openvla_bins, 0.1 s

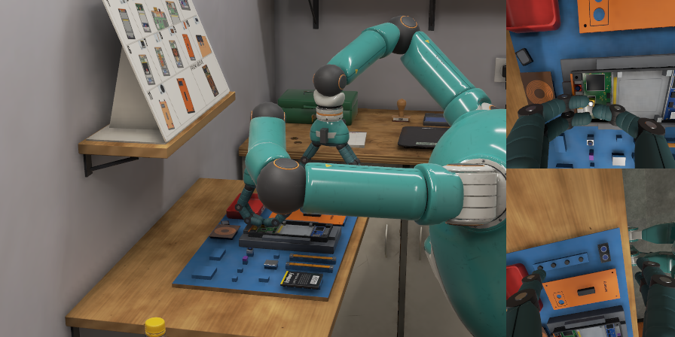R 175 27 1944, 2 95 31, 91 10 -39, 126, tips 0 -75 146, 12 74 147, -12 74 147. L 20 122 1789, -4 94 33, 94 15 -31, 2, tips 0 11 130, 12 -10 132, -12 -6 129. Base. Camera 1602, -2 -95 -30

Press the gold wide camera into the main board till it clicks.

128 128 128 128 128 128 255 128 128 128 128 128 128 128 128 128 128 128 128 128 128 128 0 128 128 128 128 128 128 128 128 128 128 128 128
